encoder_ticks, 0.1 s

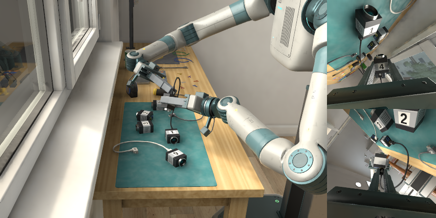R joints 57 32 -76 79 -34 76 52, 506 -14 145, -54 82 -17, -67 -55 -50, 14. L joints 24 44 -68 129 -23 -33 33, 516 20 115, 70 -69 -20, 68 55 49, 44. Torso joints 749. Base. Camera 605 1150 611, -6 -91 -42, -100 5 3
2694,2417,1184,2951,1656,2917,2641,14,2321,2548,1276,3516,1784,1677,2422,44,749,0,0,2048

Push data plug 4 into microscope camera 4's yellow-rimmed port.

2700,2426,1180,2972,1646,2901,2653,0,2315,2548,1283,3511,1777,1689,2427,34,749,0,0,2048
